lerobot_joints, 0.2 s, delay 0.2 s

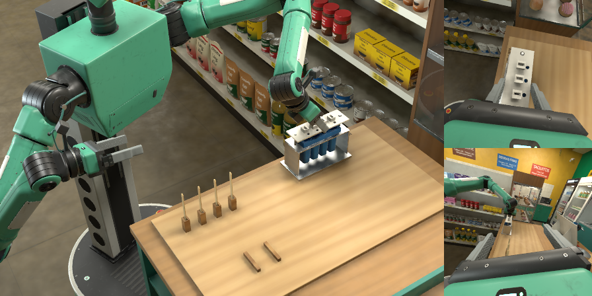R joints 10 51 28 131 -59 65 -47, 425 -283 376, 39 92 -7, 86 -34 38, 110. L joints 110 37 -115 106 -103 98 135, 604 275 166, 20 53 -83, 93 -36 0, 57. Torso joints 636. Base. Camera 1349 -999 1316, -51 57 -64, 78 63 -5
{"right_j1.pos": 10.4, "right_j2.pos": 51.3, "right_j3.pos": 27.6, "right_j4.pos": 131.5, "right_j5.pos": -59.3, "right_j6.pos": 64.6, "right_j7.pos": -46.9, "right_grip.pos": 100, "left_j1.pos": 109.6, "left_j2.pos": 37.2, "left_j3.pos": -115.0, "left_j4.pos": 106.0, "left_j5.pos": -102.8, "left_j6.pos": 97.9, "left_j7.pos": 134.5, "left_grip.pos": 52, "t1.pos": 636.3, "forward.pos": 0.0, "left.pos": 0.0, "turn_left.pos": 0.0}

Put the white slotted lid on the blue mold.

{"right_j1.pos": 10.4, "right_j2.pos": 51.3, "right_j3.pos": 27.6, "right_j4.pos": 131.5, "right_j5.pos": -59.3, "right_j6.pos": 64.6, "right_j7.pos": -46.9, "right_grip.pos": 100, "left_j1.pos": 108.1, "left_j2.pos": 37.1, "left_j3.pos": -115.5, "left_j4.pos": 106.0, "left_j5.pos": -104.0, "left_j6.pos": 96.9, "left_j7.pos": 135.4, "left_grip.pos": 47, "t1.pos": 636.4, "forward.pos": 0.0, "left.pos": 0.0, "turn_left.pos": 0.0}
